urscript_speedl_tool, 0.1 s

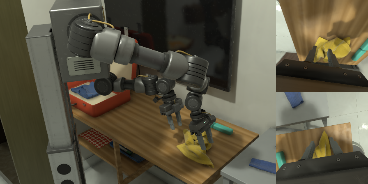R 244 860 1188, 25 95 -20, -68 3 -74, 50. L 125 852 1343, 19 96 -18, 79 -4 61, 37. Base. Camera 1727, -3 44 90, 100 7 0

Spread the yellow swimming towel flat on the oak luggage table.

speedl(in_tool([-0.007, 0.021, 0.119, -0.08, 0.05, 0.02]), a=5) # right
rq_move(139) # right
speedl(in_tool([-0.011, -0.012, 0.124, 0.18, 0.13, 0.49]), a=5) # left
rq_move(169) # left
set_base([0.000, 0.000, 0.00])
